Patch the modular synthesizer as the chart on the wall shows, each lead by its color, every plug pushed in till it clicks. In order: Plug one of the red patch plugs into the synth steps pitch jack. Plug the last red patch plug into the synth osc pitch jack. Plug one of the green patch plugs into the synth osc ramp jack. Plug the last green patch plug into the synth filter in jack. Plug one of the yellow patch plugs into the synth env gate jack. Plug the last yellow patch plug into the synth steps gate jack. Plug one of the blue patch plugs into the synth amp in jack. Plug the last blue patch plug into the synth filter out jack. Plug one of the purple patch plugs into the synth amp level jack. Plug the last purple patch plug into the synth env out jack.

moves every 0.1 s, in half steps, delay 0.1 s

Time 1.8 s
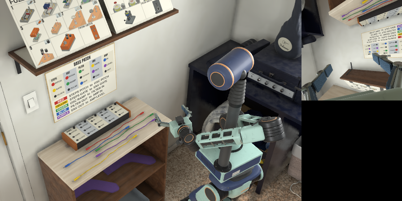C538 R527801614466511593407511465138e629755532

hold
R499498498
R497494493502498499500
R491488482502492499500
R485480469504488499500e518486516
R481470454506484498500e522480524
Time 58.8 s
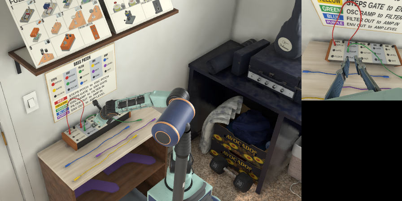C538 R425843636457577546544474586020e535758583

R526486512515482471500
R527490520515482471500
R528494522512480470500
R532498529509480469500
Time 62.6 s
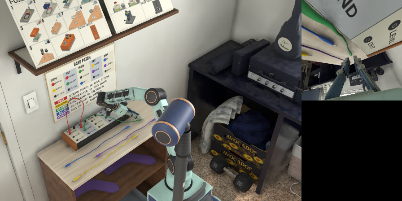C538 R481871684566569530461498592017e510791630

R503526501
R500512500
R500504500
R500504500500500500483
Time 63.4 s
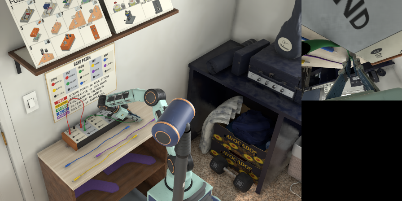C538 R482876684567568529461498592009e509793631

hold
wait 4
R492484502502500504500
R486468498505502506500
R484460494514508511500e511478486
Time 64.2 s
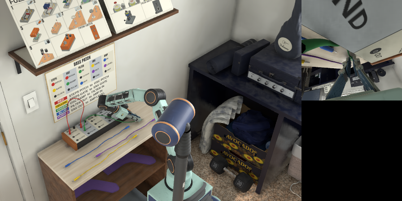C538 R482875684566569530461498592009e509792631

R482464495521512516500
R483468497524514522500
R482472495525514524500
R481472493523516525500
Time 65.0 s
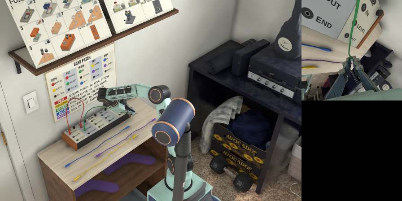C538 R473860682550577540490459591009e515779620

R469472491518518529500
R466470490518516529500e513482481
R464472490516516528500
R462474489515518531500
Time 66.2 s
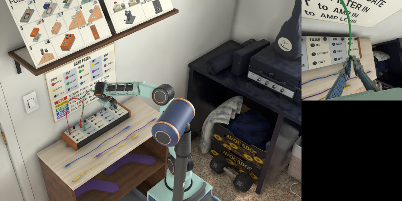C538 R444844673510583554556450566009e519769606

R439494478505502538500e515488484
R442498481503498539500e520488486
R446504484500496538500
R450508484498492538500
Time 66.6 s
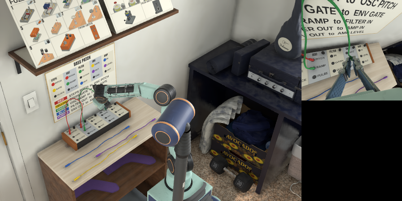C538 R432842669491582557567463564009e521767603

R456512486496490537500
R464518489493486537500
R468524493490486534500
R473528495488486530500
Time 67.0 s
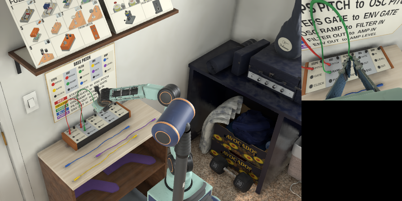C538 R422845666465577553570484570009e526764600

R474534497489488523500
R481536498493492514500
R488534499
R495522498
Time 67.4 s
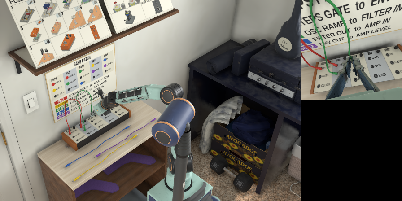C538 R417852665447573544565502576009e528766604

hold
hold
hold
R500500500
hold
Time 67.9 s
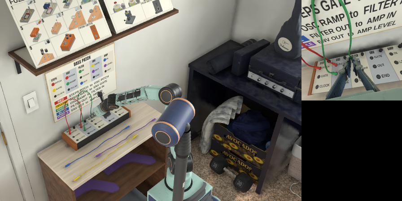C538 R416854665447573544565502576009e527766604

hold
R500508500
R501514502499500503500
R498514501
R500510500
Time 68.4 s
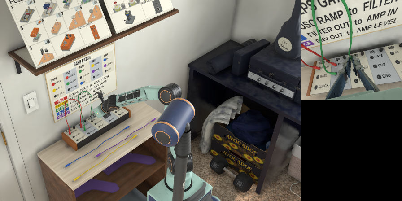C538 R416856665447573543565503576009e526766604

R500510500
R500510500
R500510500
R502514499499500498500
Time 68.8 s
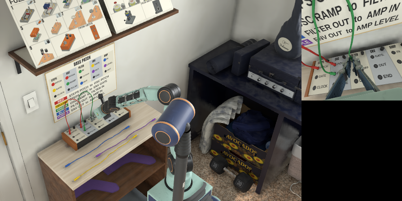C538 R416858665446572543565503576009e525766604

R501518502
R503520501498500496500
R503520501
R503522501496502495500
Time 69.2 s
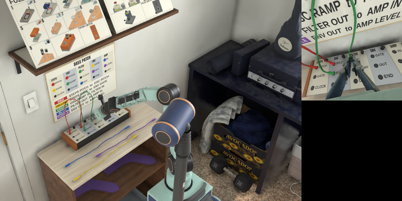C538 R416860665447573543565503576009e525766605

R504524500
R504526500e499510521
Re500510518
hold
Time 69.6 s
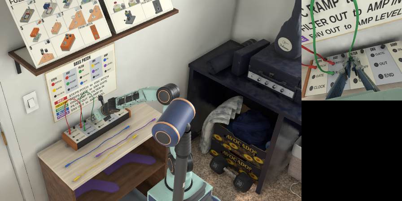C538 R417861665447573543565503576009e524767606

hold
hold
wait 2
R501510502499500498500
R500502500500500500510
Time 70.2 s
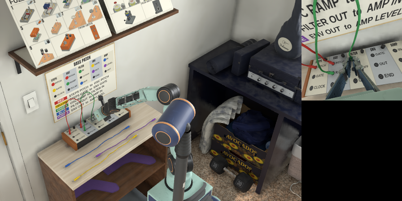C538 R417861665447573543565503576009e525767606

R500500500500500500508
hold
hold
R502498499
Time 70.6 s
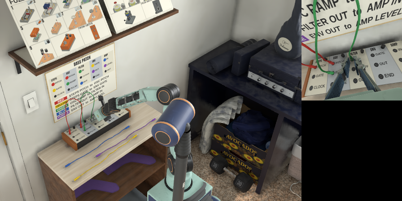C538 R417861665447573543565503576017e525767605

R512486492
R523468483
R535450470503498496500
R543440464505494493500
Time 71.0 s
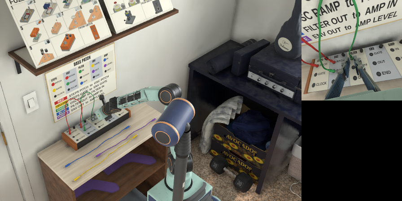C538 R419858663447573543565503576017e528765602

R540448468509488487500
R531460476514482478503
R524474484516480473500
R518476487517480472500
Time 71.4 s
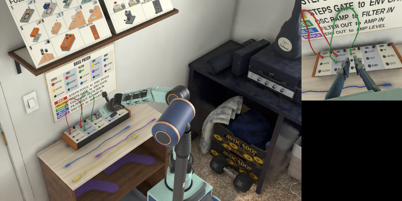C538 R427847657450574545559491581018e535760591

R515480490516478473500
R514482493516478473500e504498500
R513488496514478473500
R512490497514478473500
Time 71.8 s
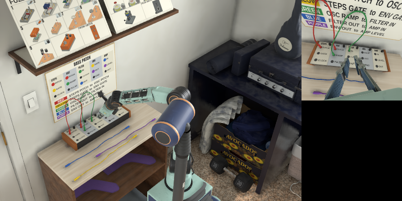C538 R431842654459578547541470586020e536759588

R508494498514478473500
R508496498513478472500
R509496500511478472500
R511496499511478472500
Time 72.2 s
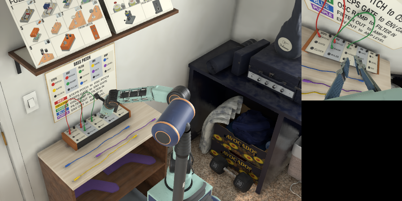C538 R433841654467580549519454587020e536760590

R513498498511476472500
R513498500509476472500
R517498499509478472500
R518498496509478472500
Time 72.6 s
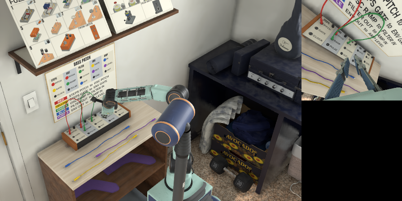C538 R436840654475583551493446584020e535761593

R522500494509480472500
R523502493508480470500e496504511
R529504491509480467500e495504509
R533504491507482468500
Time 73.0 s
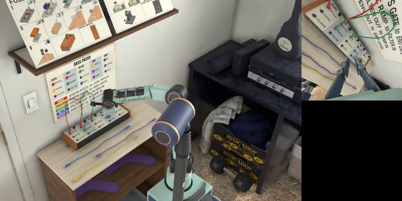C538 R440840652485583553468445577020e534761595

R538506486507484468500
R541508485507486468500
R545512483508488465500
R549516481505490464500
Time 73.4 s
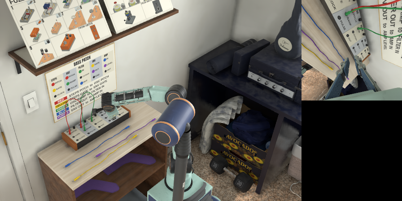C538 R449842649500582557444453568020e532761593

R550522480502494463500
R552526479502496462500
R550532478502498462500
R549536481500502462500
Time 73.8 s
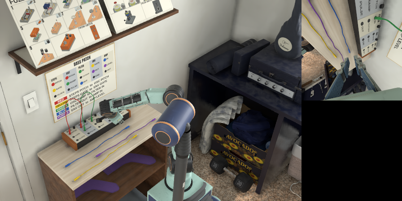C538 R460847645519578560429469563020e528762596

R544542486497504461500
R537546489493506463500e448540563
R531554492494506469500e451542559
R529562495493506477500
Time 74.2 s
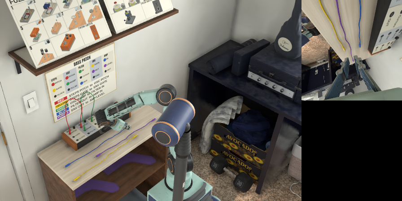C538 R469855642539572558425488566020e521768605

R521554499496504487500
R512540503
R505522502
hold
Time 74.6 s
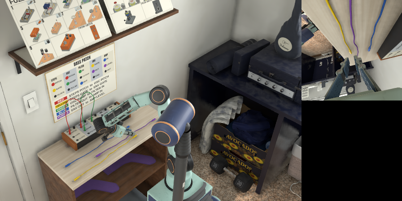C538 R473867642549568555427498568020e514774612

hold
R500500500
hold
hold
R512510512500498500497
